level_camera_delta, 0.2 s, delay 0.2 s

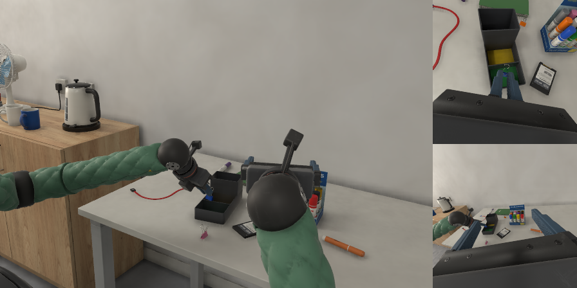R 135 272 728, 19 7 98, 98 -2 -19, 110. L -18 513 1124, 43 75 51, 76 1 -65, 11. Base. Camera 1339, 1 30 95, 100 -3 0

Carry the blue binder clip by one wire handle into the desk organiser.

R499500500500500500500 L514544497501506499489 B500500500
